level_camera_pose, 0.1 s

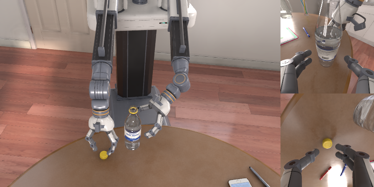R -114 775 567, 1 95 -31, 98 -8 -20, 41, tips 0 -29 145, 12 29 146, -12 29 146. L 31 733 649, -67 51 -54, -63 0 78, 85, tips 0 53 146, 12 -49 147, -12 -49 147. Camera 819, 3 65 76, 100 -4 0
R472694392501595469598492480041t500500500i500500500m500500500 L508683412433551446437500578085t500500500i500500500m500500500

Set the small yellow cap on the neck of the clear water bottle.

R472698391501595469598492480044t500498500i500501500m500501500 L504686409433550445437500578081t500498500i500501500m500501500
